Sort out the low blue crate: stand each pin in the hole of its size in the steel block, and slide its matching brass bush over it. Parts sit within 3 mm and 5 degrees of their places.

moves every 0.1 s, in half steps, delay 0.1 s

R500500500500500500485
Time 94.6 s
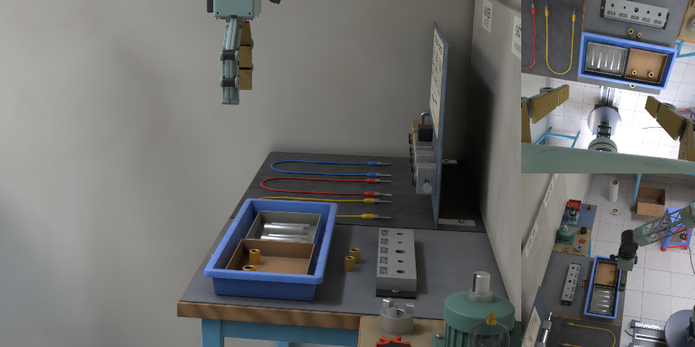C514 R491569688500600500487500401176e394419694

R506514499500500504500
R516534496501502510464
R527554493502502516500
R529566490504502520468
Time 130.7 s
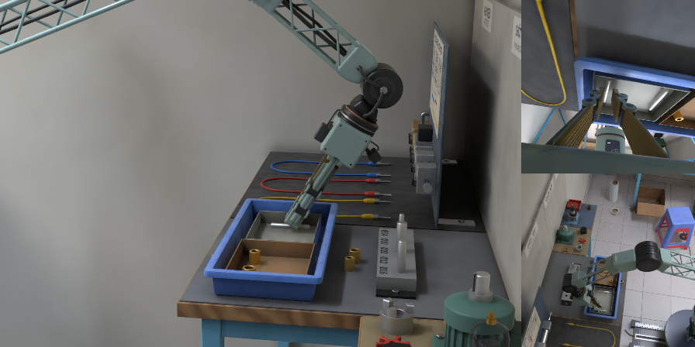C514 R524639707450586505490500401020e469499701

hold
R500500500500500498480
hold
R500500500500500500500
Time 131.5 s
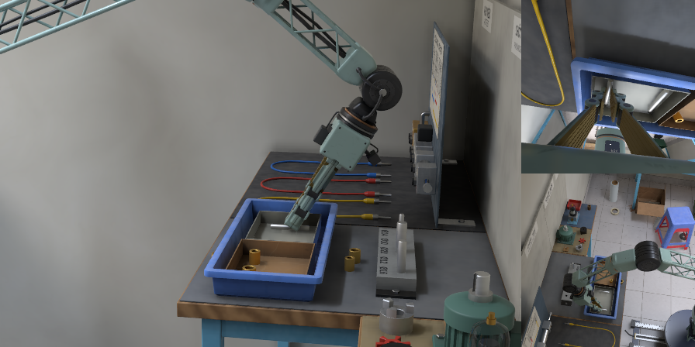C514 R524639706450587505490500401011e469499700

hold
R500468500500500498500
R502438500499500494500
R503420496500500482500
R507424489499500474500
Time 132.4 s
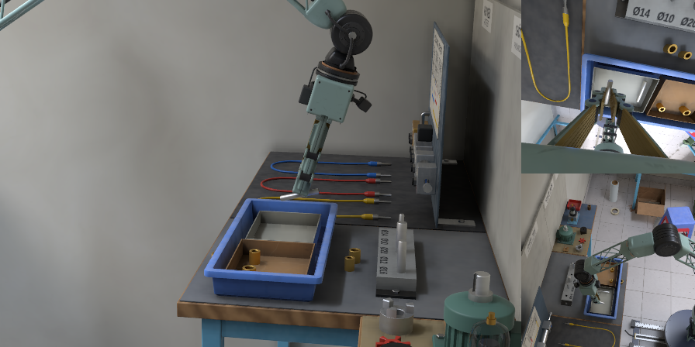C514 R527617701477597505489502401011e452469698

R531484454495504462500
R532492450495504462500
R534496445493504463500
R537500443493504461500
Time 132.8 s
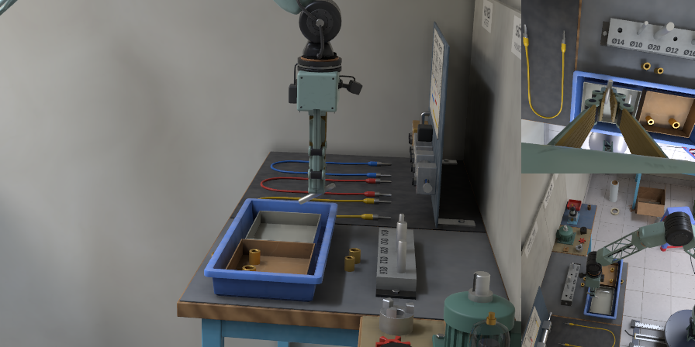C514 R534615690505600504486504401011e441456693

R537504443491504461500
R537504441491504463500
R539506441491504463500
R539506439489504463500
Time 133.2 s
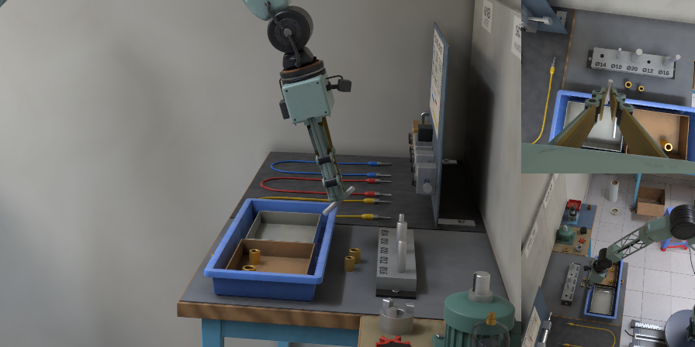C514 R543615678532595499485504401011e435450688

R539504439489504463500
R539504439489504461500
R539506437489504463500
R536506433489504463500
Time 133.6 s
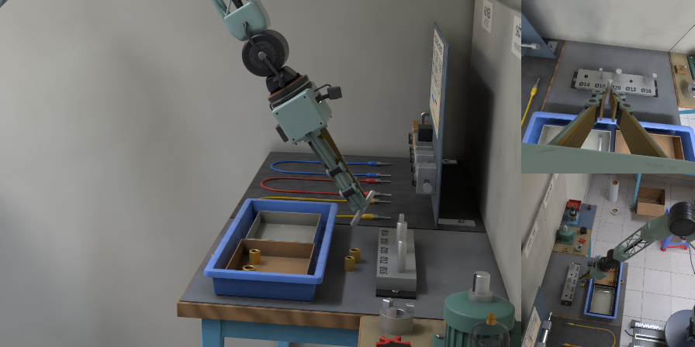C514 R552616665557582492483502401011e435450683

R538506433487504463500
R541506439487504461500
R539512439487506463500
R537518441487504463500
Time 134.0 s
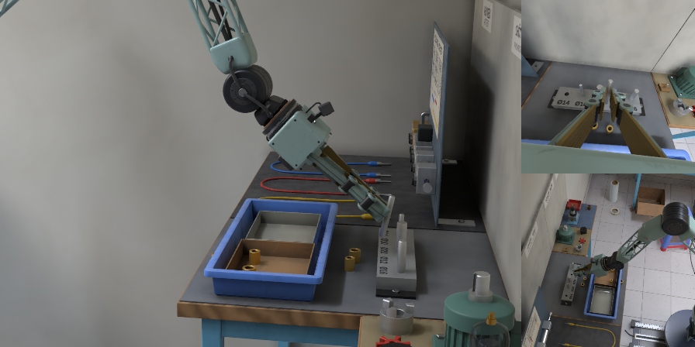C514 R561617651576563485480500402011e441458675

R525530461489504475500
R510542483495502489500
R502536498
R502520500
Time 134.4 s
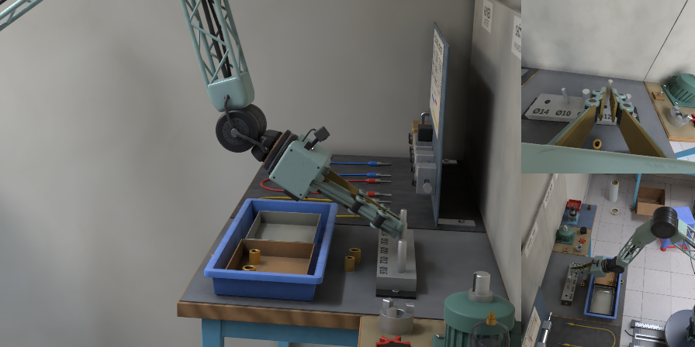C514 R565623644585550480479498402011e450470670

R500508502
R500502500
hold
hold
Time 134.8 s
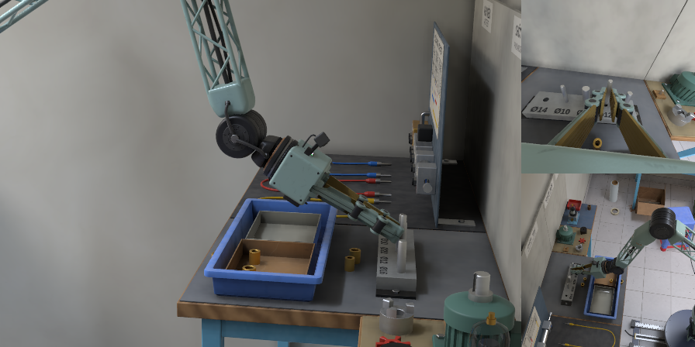C514 R565625644584550480479498402011e451473670

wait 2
R498502500
R498504500
R500506500
R500508500
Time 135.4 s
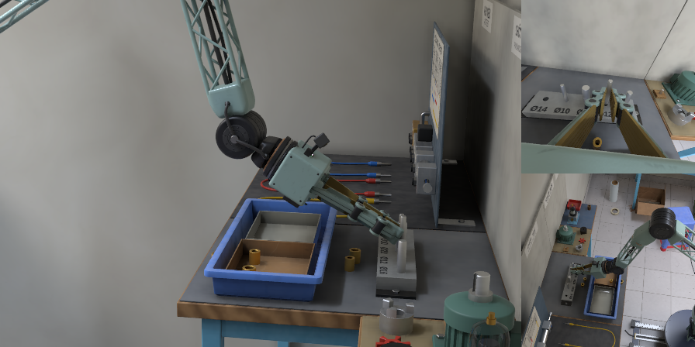C514 R565625644584550480479498402011e451473670

R500508500
R500510500
R500510500
R500512500
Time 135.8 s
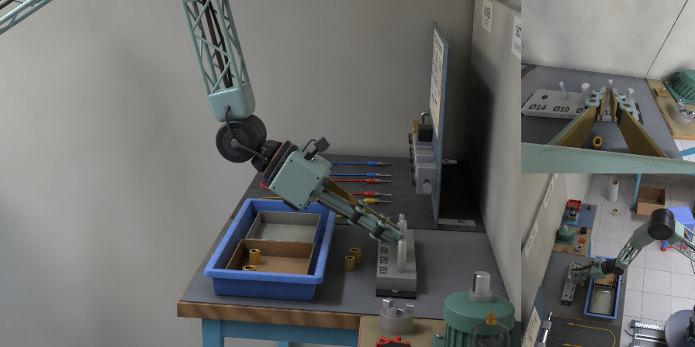C514 R565627644584550480479498402011e452474670

R500512500
R500512500
R500510500
R500510500
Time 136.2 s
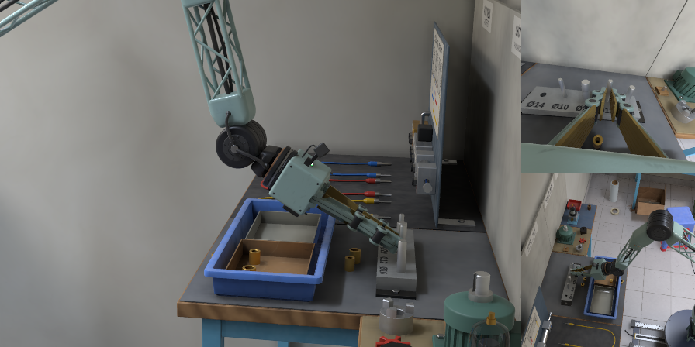C514 R565630644584550480479498402011e454477669

R500510500
R500510500
R500510500
hold
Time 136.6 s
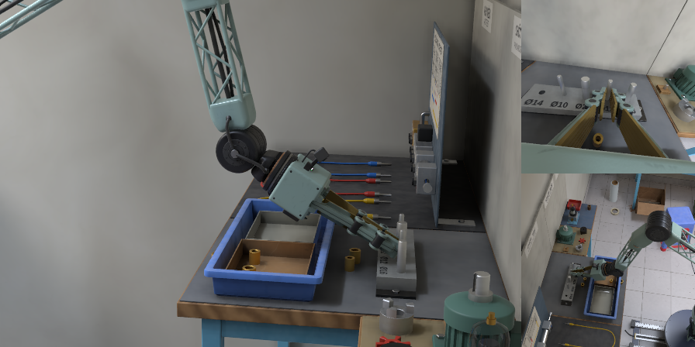C514 R565632644584550480479498402011e455478669

hold
hold
R500500500500500500510
R500500500500500500508
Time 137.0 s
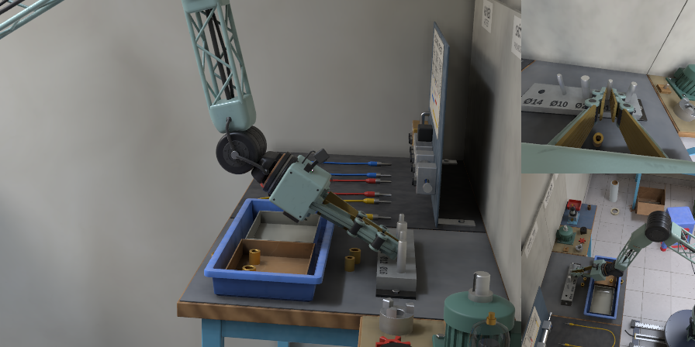C514 R565633644584550480479498402011e455479669

hold
hold
hold
hold
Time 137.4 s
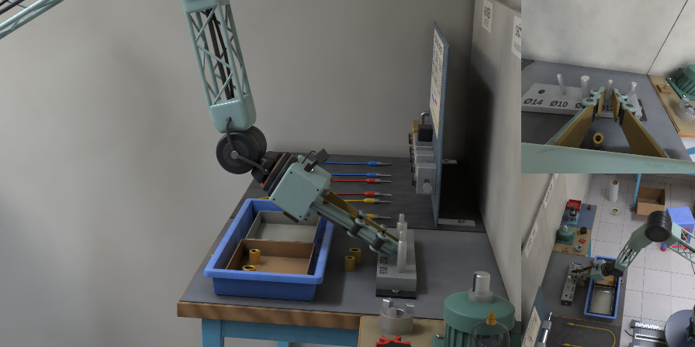C514 R565633644584550480479498402019e455479669

hold
hold
R488474503500500498503
R475450507500500500500
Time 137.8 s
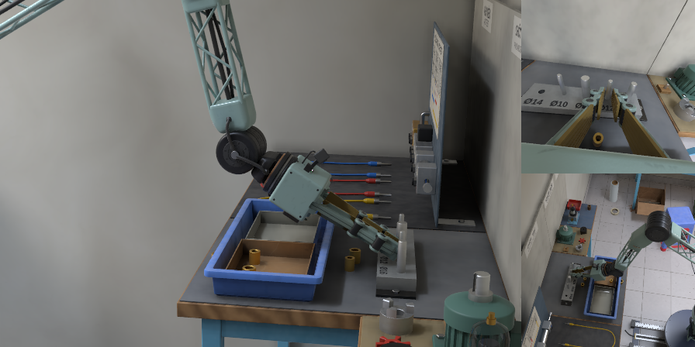C514 R565632644584550480479498402019e455479669

R467450514504500514500
R468472522507500527500
R465488527510498533500
R463494525511498537500
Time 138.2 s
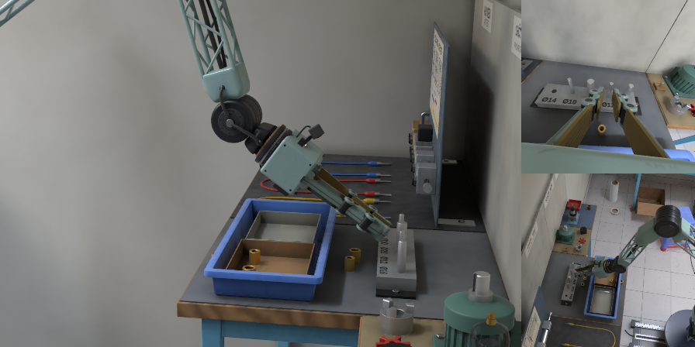C514 R558624648578560482479498402022e447466672

R463498523511498539500
R463498527511498537500
R463500527511498537500
R465498527509498539497
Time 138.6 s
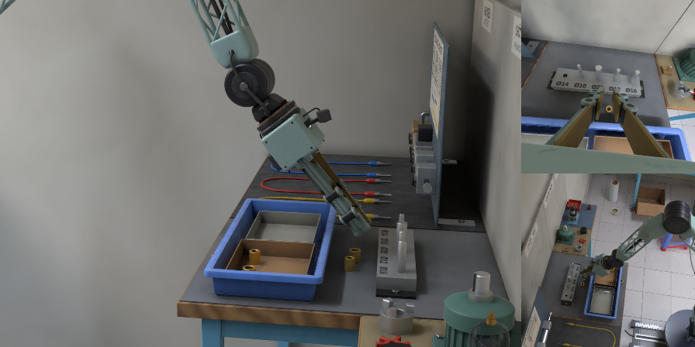C514 R549623653560579488481500402022e439456675

R463498525509498539500
R463498527509498537500
R465500528509498537500
R465500527509498539500
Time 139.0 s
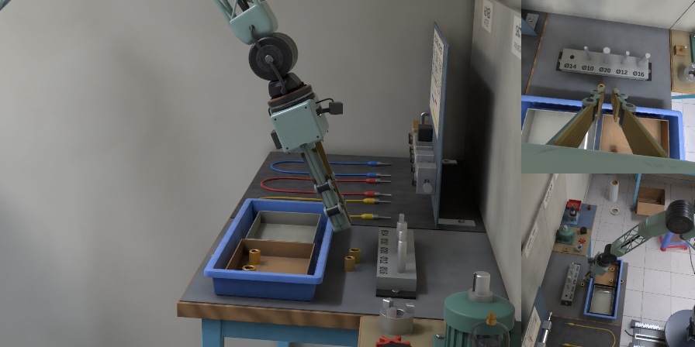C514 R541623658536593493482500402019e437453677

R465500525509498539500
R465498525509500537500
R467500524509500537503
R467502524509498537500
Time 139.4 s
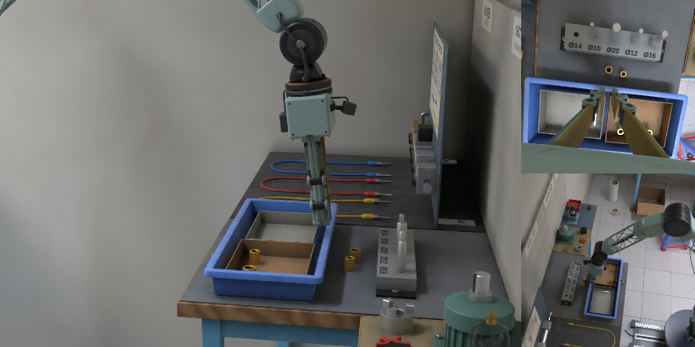C514 R533622663509600499483500401019e440456678

R469502524509498537500
R467500524507498537500
R468500522507498539500
R468502522507498539500
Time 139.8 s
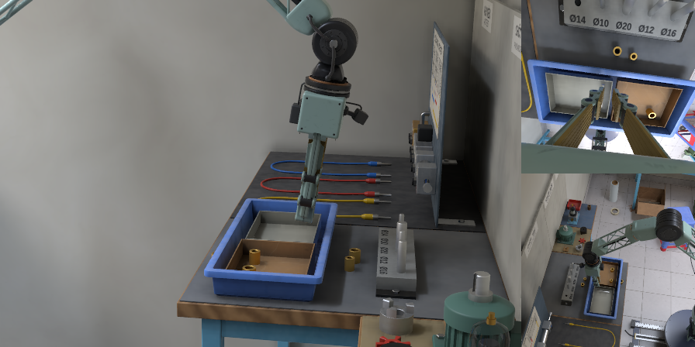C514 R525622668483598503484500401022e447464679

R470510520507498537500
R474520519507498537500
R483534512506498532500
R491544507505500524500
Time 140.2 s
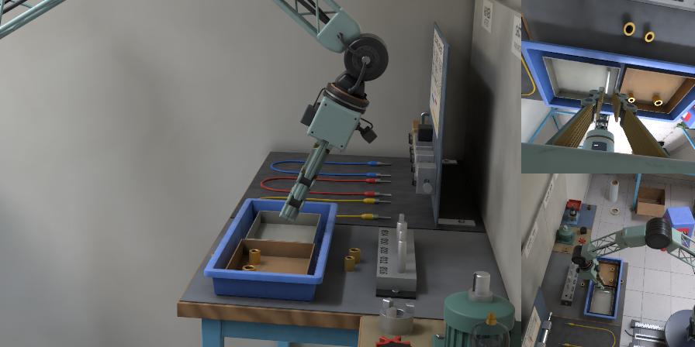C514 R519625672456589506486500401022e460483680

R494530503
R498512500500500504500
hold
hold
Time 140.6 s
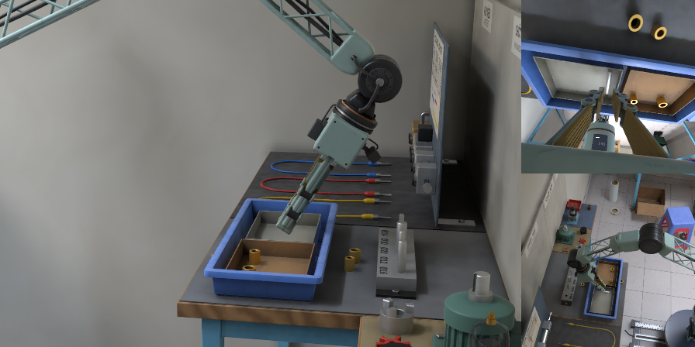C514 R518629673451587507486500401022e463490679

R500516502
R502530504
R503536508
R501528510
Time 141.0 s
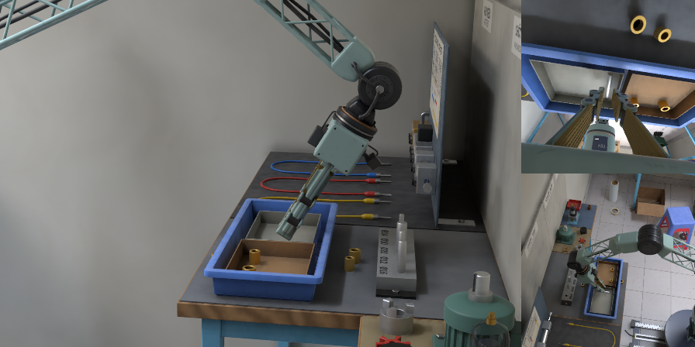C514 R519634673450587507486500401022e464492680

R501526512
R501524510
R501514506
hold
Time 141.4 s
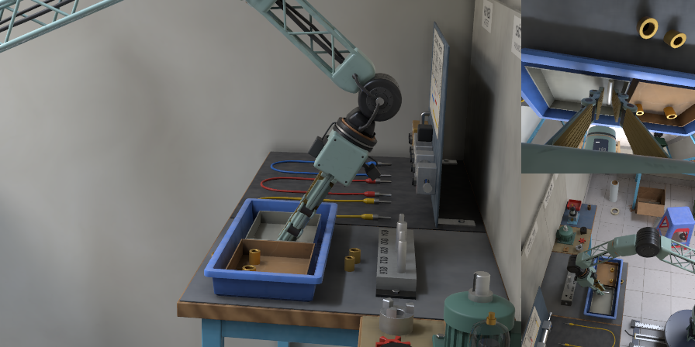C514 R519639676450586507486500401022e466496681

hold
R500500500500500500478
hold
hold
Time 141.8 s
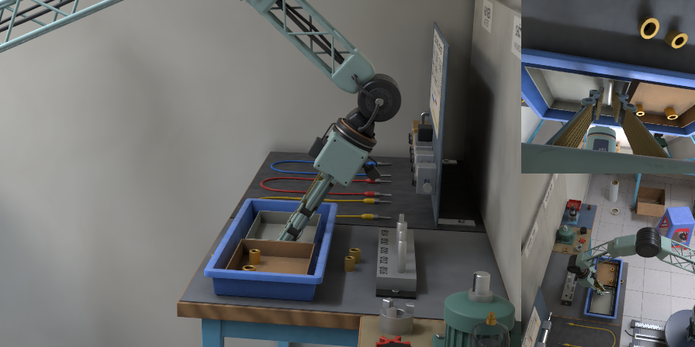C514 R519639676450587507486500401022e466496681

hold
hold
hold
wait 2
R502468500500500498500
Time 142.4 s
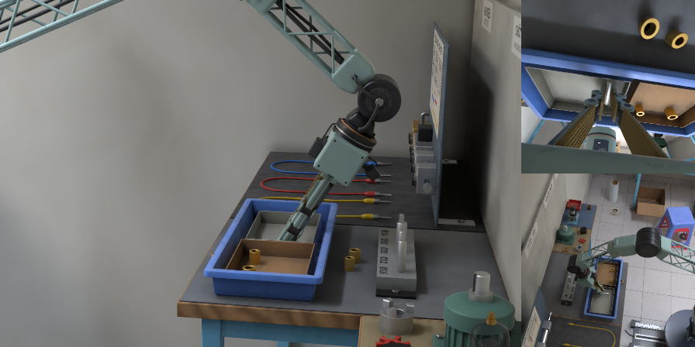C514 R519639676450587507486500401013e466496681

R502438500499500494500
R504422500498500482500
R508428501497500472500
R514434502496498466500
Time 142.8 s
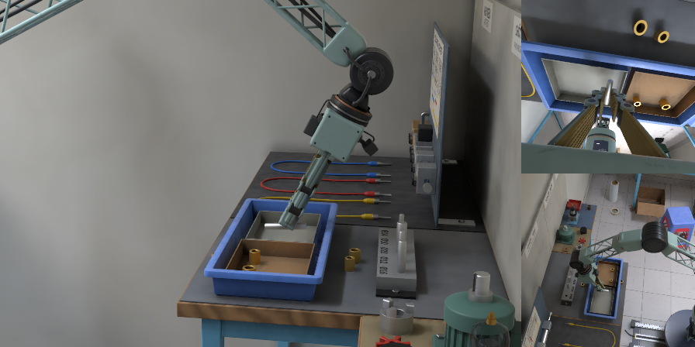C514 R520627676459591506486500401013e461485682

R523448503494498465500
R531462504494498465500
R535472504495498462500
R539480505495498462500
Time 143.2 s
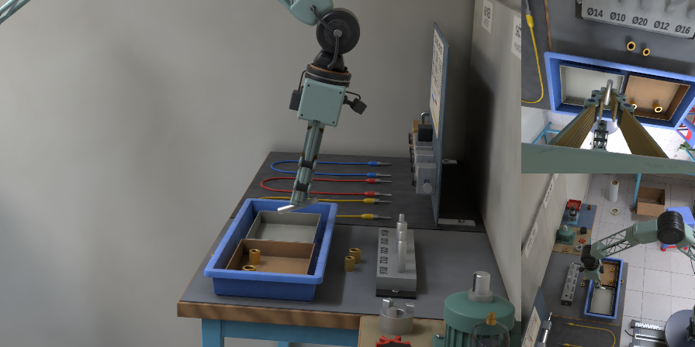C514 R525616677484599502488500401013e447463685

R541488505495498462500
R545496506495498462500
R547498506495498462500
R549502508495498460500
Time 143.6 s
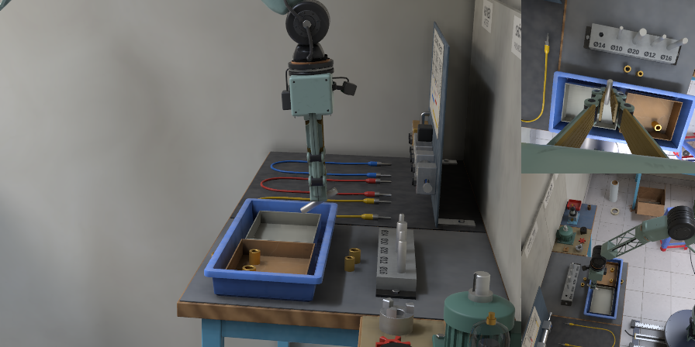C514 R535615678512599499489501401013e438452687

R550506510495498462500
R551506508495498462500
R553502507495498462500
R553504507495498460500
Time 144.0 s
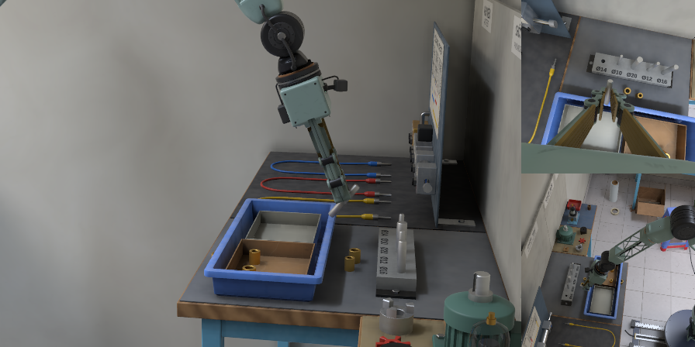C514 R546615680539592497491500400013e435449689

R551506508495498462500
R551506508495498462500
R554506509495498462500
R554506509495498462500
